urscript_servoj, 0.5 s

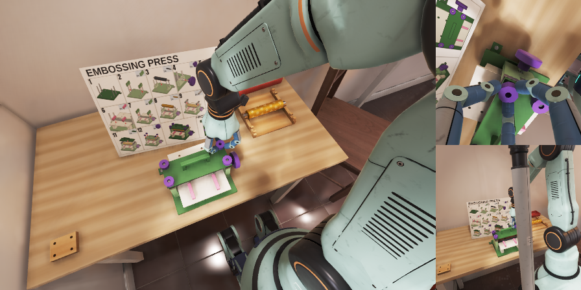R joints -12 -1 129 -3 42 -162, 313 67 131, -1 0 -100, -100 8 1, 22, tips 0 -20 146, 16 10 146, -17 9 146. Torso joints 189. Base. Head -22 60. Camera 39 185 642, 46 -19 -87, -37 -93 0
servoj([-0.2038, -0.0094, 2.2472, -0.0528, 0.7274, -2.8231])
rq_move(215)
set_thumb([0.000, -0.020, 0.146])
set_index([0.016, 0.010, 0.146])
set_middle([-0.017, 0.009, 0.146])
set_torso([0.189])
set_base([0.000, 0.000, 0.0000])
set_head([-0.3831, 1.0481])

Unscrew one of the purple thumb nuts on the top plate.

servoj([-0.2010, -0.0223, 2.2411, -0.0468, 0.7442, -2.4159])
rq_move(199)
set_thumb([0.000, -0.024, 0.146])
set_index([0.020, 0.012, 0.146])
set_middle([-0.021, 0.011, 0.146])
set_base([0.000, 0.000, 0.0001])
set_head([-0.3824, 1.0458])
